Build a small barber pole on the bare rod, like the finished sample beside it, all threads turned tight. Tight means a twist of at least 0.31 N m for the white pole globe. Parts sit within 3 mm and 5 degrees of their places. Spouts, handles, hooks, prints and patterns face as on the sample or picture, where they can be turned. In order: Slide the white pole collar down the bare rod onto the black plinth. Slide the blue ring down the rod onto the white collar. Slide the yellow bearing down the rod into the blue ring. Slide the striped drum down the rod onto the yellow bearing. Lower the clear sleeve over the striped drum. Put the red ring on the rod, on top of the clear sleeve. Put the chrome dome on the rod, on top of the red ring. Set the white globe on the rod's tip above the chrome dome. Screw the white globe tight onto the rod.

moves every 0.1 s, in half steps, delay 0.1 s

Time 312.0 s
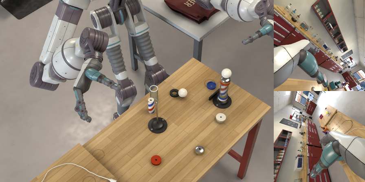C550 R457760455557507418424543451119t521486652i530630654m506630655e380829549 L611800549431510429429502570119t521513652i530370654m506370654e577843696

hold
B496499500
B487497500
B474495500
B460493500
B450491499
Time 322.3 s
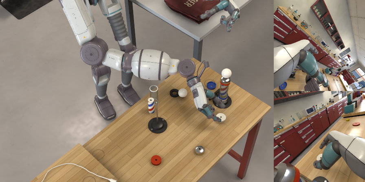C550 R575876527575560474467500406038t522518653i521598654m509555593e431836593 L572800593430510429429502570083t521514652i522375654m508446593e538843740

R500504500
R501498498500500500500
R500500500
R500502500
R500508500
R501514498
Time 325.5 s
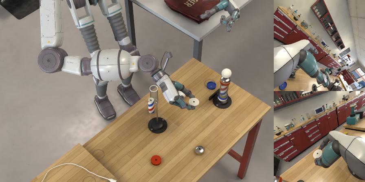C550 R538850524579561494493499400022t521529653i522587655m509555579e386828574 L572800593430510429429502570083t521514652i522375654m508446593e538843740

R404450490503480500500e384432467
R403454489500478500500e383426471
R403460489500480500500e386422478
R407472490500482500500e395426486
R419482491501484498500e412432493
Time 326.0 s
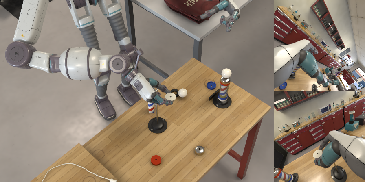C550 R513838522579561508511499401022t521529653i522587655m509555579e356811566 L572800593430510429429502570083t521514652i522375654m508446593e538843740

R442496494503488500500
R466500495500492500500
R486506499
hold
hold
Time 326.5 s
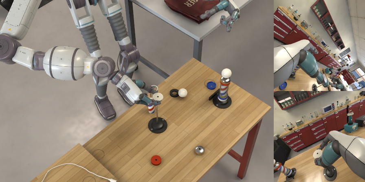C550 R502838521578561514518500402022t521529653i522587655m509555579e342800565 L572800593430510429429502570083t521514652i522375654m508446593e538843740

R500500497
R498502499
R494506498
R491510498
R491514498
R496518499
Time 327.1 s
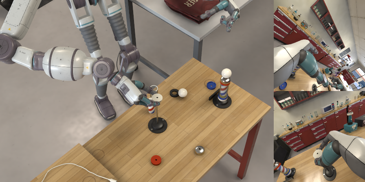C550 R501839520578561514518500402022t521529653i522587655m509555579e341800566 L572800593430510429429502570083t521514652i522375654m508446593e538843740

R498522499
R500526500
R498542499
R498560499
R500574500e511530516
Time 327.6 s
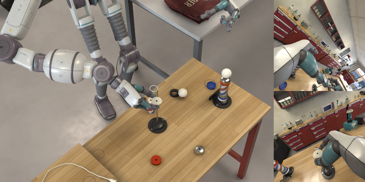C550 R500846520578561514519500402022t522528653i522586655m509555579e341804568 L572800593430510429429502570083t521514652i522375654m508446593e538843740

R500576500e512530517
R498576499e514536521
R498576499
R498576499
R500572497
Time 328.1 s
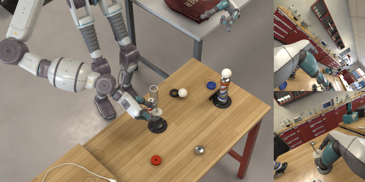C550 R500864520578561515519500402022t522528653i522586655m509555579e345813573 L572800593430510429429502570083t521514652i522375654m508446593e538843740

R498558499
R498544499
R500528500
R500518500
R498508499
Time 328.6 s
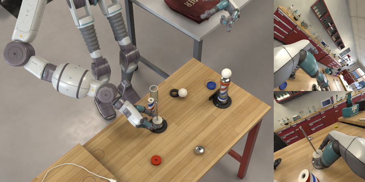C550 R500880520578561515519500402022t522528653i522586655m509555579e348820578 L572800593430510429429502570083t521514652i522375654m508446593e538843740

R498502499
hold
hold
Le512490511
Le531474529
Le544460541
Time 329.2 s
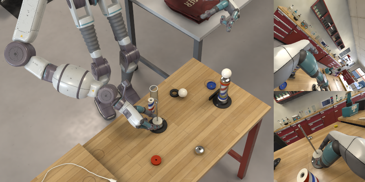C550 R500881520578561514518500402022t522528653i522586655m509555579e349821579 L572800593430510429429502570083t521514652i522375654m508446593e539842741

Le550454543
Le550452540
Le548450536
Le547448534
Le545448530
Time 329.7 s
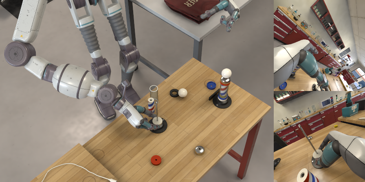C550 R500881520578561514518500402022t522528653i522586655m509555579e349821579 L572800593430511429429502570083t521514652i522375654m508446593e552830751

Le545448527
Le543448523
Le540448520
Le537450518
Le535452514
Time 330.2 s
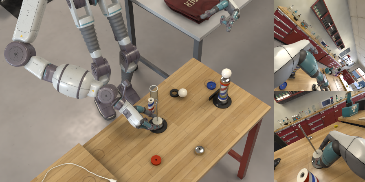C550 R500881520578561514518500402022t522528653i522586655m509555579e349821579 L572800593430510429429502570083t521514652i522375654m508446593e563816758

Le532454511
Le528458509
Le527462508
Le524464505
Rt501509498i501492498 L499502504t500497501i499504501
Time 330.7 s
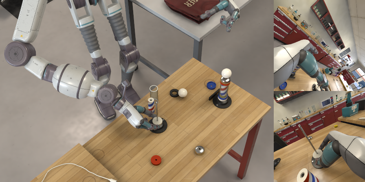C550 R500881520578561514518500402022t522528653i522586655m509555579e349821579 L572800593430510429429502570083t521514652i522375654m508446593e572804761

Rt499500500i500499500 L496508515500498500500t500494501i499507500
R500500500t500499500i500501500 L492518534503494500500t500490501i500510500
R500498500 L487522553506490499500t500489500i500509499
Rt500500499i500501500 L484526558507486498500t500489500i500509499
Rt500499500i500501500 L482530549507484498500t500490500i500509500
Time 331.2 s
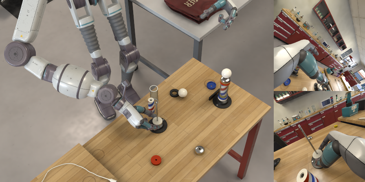C550 R500881520578561514518500402025t522526653i522587655m509555579e349821579 L571804599434512426426501567068t522504653i522386655m508446593e571798769

Rt500496500i499505500m500500501 L484538528507484498500t500489500i500510500
Rt500492500i499509500m500499507 L489552502507482498500t500489500i500506500e563400477
R498502499t499493500i499509500m500498509 L495560484508480499500t500488500i500506500e558434456
R494498498m500499509 L500558477508480499500t499500500i500502500e538478454
R490494497m500501507 L500554477510482497500t500492500i501512500m500500498e522508461
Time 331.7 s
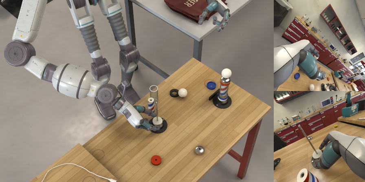C550 R500881520578561514518500402035t522520653i521596655m509554585e348821579 L568816604447518417415498553045t522487653i522398654m508446593e581775771

R488492499m500501505 L500552480510482497500t499500500i500502500m500500499
R478488493502504501500 L499562474511478498500t500496500i500501500
R460474480502510501500e468482503 L500576464512474497500m500500501
R447464464500516500500e462482506 L499590459514470495500
R444458445500524500500e468488509 L496594459516468495500
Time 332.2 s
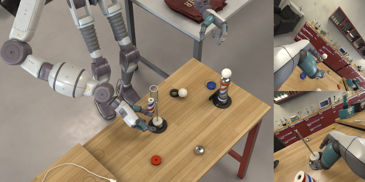C550 R494878518578561512515500401038t521518653i521598655m509554592e344818579 L569833597465527410406496535039t521483653i522402654m508446592e583787761

R449458431502528501500 L498594460516466495500
R457458422500528503500m500500501 L498592460515466497500
R460466417500530503500 L499596462515466497500
R460468414499530502500e510502497 L502594461515466497500
R458470417499530502500e510500493 L500588464514468495500e423600436
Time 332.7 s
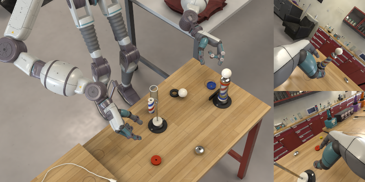C550 R481867498578562493490501401038t521518653i521598655m509554593e339816580 L570859586494541409400496505039t521483653i522402654m508446593e571816745

R453468416499532502500e513502493 L499578469511472496500e421588442
R449474421500532503500e513504493 L499564482510476497500
R447470422500532503500e513500493 L501538488507484498500
R446474429500530503500e513500493 L501522496504492498500
R451480440499526502500e510500493
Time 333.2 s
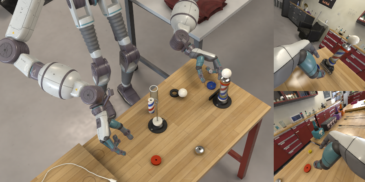C550 R468859475572563471462501407038t521518653i521598655m509554593e342816577 L571878580515550414401500483039t521483653i522402654m508446593e555835731

R461488455499520502500 L499504502500498500500
R472490471499514502500
R485494483500508500500
R495498494
hold
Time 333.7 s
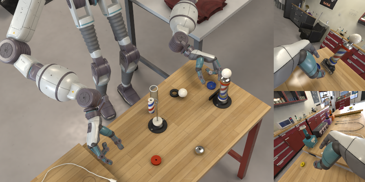C550 R458855463566564460448501415038t521518653i521598655m509554593e344816576 L571879579516550415402500481039t521483653i522402654m508446593e554836730

hold
hold
Le512492497
Le534478488
Le547466481
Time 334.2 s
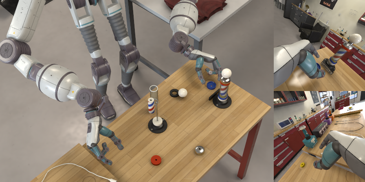C550 R458855463566564460448501415038t521518653i521598655m509554593e344816576 L571880580517550415402500481039t521483653i522402654m508446593e555836730

L501500498e550464478
Le548464476
R499502502 Le545464477
Le542462474
Le539464475
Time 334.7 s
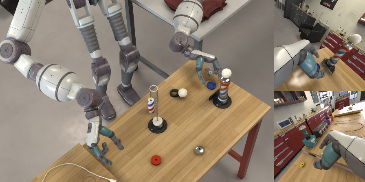C550 R458855463566564460448500415038t521518653i521598655m509554593e344816576 L571879579517549415402501481039t521483653i522402654m508446593e567827724

hold
hold
L500500500e507494498
hold
hold
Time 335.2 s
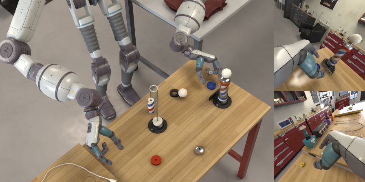C550 R458855463566564460448500415038t521518653i521598655m509554593e344816576 L571879580517550415402500481039t521483653i522402654m508446593e573822721

hold
L500508500
L499518502
L500532503
L500538503t500498500i499502500
L500532503t500495500i500505500
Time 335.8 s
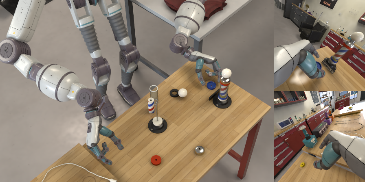C550 R458855463566564460448500415038t521518653i521598655m509554593e344816576 L571883580516550415402500481039t521483653i522402654m508446593e572823720

L500520500t500495500
L500510500t500495500i500505500
Lt499496500i500505500
L500506500502500501500t498496500
Lt498496500i500505500
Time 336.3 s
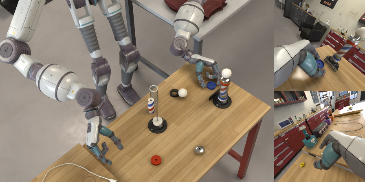C550 R458855463566564460448500415038t521518653i521598655m509554593e344816576 L571888580516549415402501481032t523479653i522406655m508446593e570824720

Lt498495500i500505500
Li500505500
Lt498495500i500506500
Lt498499499i500502499
L500504500t498494499i500506499m500500499
L498494499t498490498i500510498m500501496
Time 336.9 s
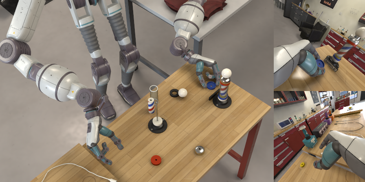C550 R458855463566564460448500415038t521518653i521598655m509554593e344816576 L571888580516550415402500481026t524475654i523411655m508446593e570824720

L495478496502504501500t499487498i501512498
L487454485500512500500m500500496e523476500
L475438473500520500500t502487498i502512498m500500496e531466499
L462436464500530500500m500500496e532464497
L451436455500536500500m500500496e530464493
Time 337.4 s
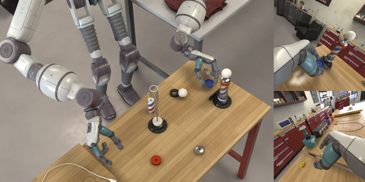C550 R458855463566564460448500415038t521518653i521598655m509554593e344816576 L567877576507550414400500492024t522473653i523412655m509446587e574820720

L448440453500538500500e530464487
L446442449500538500500m500500496
L446448449500540500500
L444450448500540500500m500500496
L444452448499540502500
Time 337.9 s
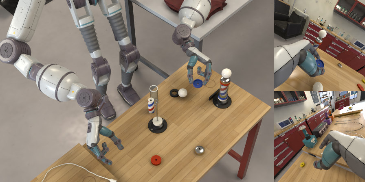C550 R458855463566564460448500415038t521518653i521598655m509554593e344816576 L551862562477550417404501526024t522473653i523412655m509446581e581812716

L444456448499538502500m500499498
L456464456500530500500e526462457
L465472466500524500500e536442447
L473480472502520501500e541428443
L475482473502520501500e536426440
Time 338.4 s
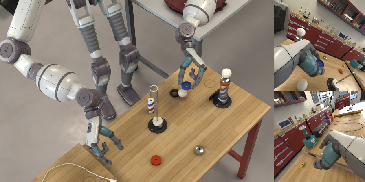C550 R458855463566564460448500415038t521518653i521598655m509554593e344816576 L539853552457550425414501550024t522473653i523412655m509445579e588802705

L469478469500522500500e531422433
L461474462500524500500e526420427
L457472457503528500500e519422422
L452470451503532500500t503487498i501511498m500499500e512424416
L444466442501536498500e502420406
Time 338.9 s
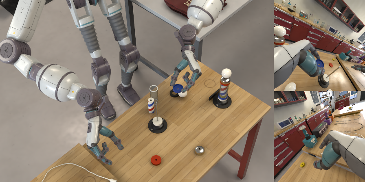C550 R458855463566564460448500415038t521518653i521598655m509554593e344816576 L527846541440550438428500570024t522473654i523412655m509445579e596782686

L439468438501538498500e492420398
L436472439501538498500e484430399
L438482443503536500500e476452409
L446486446500532500500e471480425
L460496460500524500500e476504452
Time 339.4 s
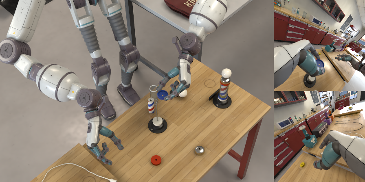C550 R458855463566564460448500415038t521518653i521598655m509554593e344816576 L511839527424550459453500588025t524473654i522412655m509444579e593765661

L475506476500514500500
L490506490500506500500
Lt500491498i501508498m500500499
Lt500494499i500505499m501500500
Lm500500501
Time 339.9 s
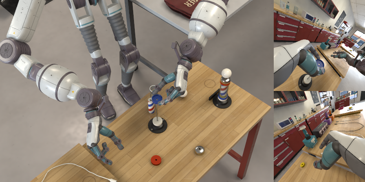C550 R458855463566564460448500415038t521518653i521598655m509554593e344816576 L505840522419550469465500593025t524473654i522412655m509444579e589767654

L500502500t500493499i501507499
L497508500t500492499i501508499
L497514500t500490498i501509498
L497516500t500489498i501511498m500500499
L498518499t501490498i501509498
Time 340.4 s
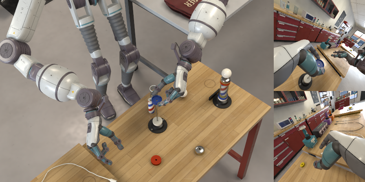C550 R458855463566564460448500415038t521518653i521598655m509554593e344816576 L505842522419550469464500593025t523473653i522412655m509444580e589769654

L500528500t501489498i501510498
L500538500t501488498i501511498
L499554502i502512498
L500566500
L500576500
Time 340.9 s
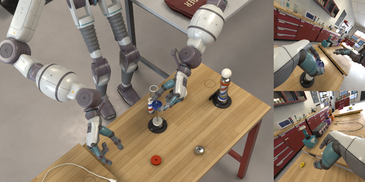C550 R458855463566564460448500415038t521518653i521598655m509554593e344816576 L505850522419550469465500593025t523473653i522412654m509444579e586778655

L500578500
L500576500
L500572500
L500558500
L499544502
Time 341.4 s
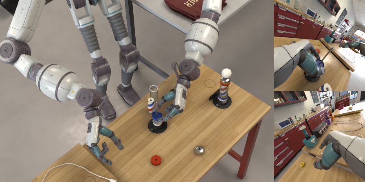C550 R458855463566564460448500415038t521518653i521598655m509554593e344816576 L505872522419550470465500594025t523473653i523412655m509444579e577801660

L500528500
L500518500
L500508500
hold
hold
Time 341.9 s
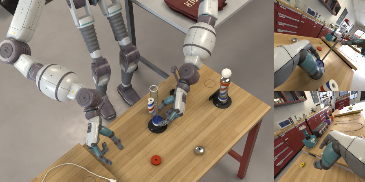C550 R458855463566564460448500415038t521518653i521598655m509554593e344816576 L505878522419550469464500593025t523473653i523412655m509444579e573809662

hold
R509504494t500504500i500496500 Lt500494499i500506499
R520510490500502500500t500505500i500495500 L500498500t499500500i500501500
R536518482500504500500i501495500 Lt500501500i500499500
R549528475498508499500t500504500i501495500e570528491
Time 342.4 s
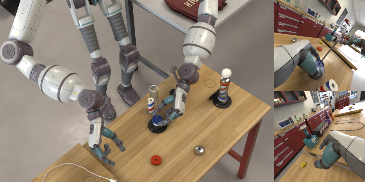C550 R461856462565564460447500415033t521521653i521594655m509554593e346817576 L505878522419550469464500593026t523474654i522411655m509444579e573808662

R566536470498514499500t500504500e594536492 Lt500501500i500499500
R577540465497518498500i500496500m500500499e614540492 Li500499500
R582542465497520498500t500499500i500499500m499500500e625536495 Lt501505500i500495500m500500501
R581542463497520498500t500501500i500498500e629528495 L503498500t499508500i499491500m500501506
R581544463497520498500i500501500e632518495 L509494504t499507500i499493500m500502509
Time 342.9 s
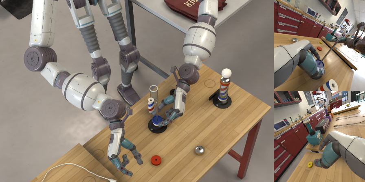C550 R480866452561562450436500423027t521524653i522590655m508554593e372826574 L505878522419550469464500593031t523477654i522407655m509444579e573808662

R577548465497520498500e634508496 L519488512500498500500m500502509
R565544471497518498500e621500497 L533470523501492498500t499501500m500500507
R551540479497516498500e601492499 L543452536502486497500m500499505
R528532489 L541444552504482498500
R514522495497506500500 L532440560504478498500m500500502e566378513
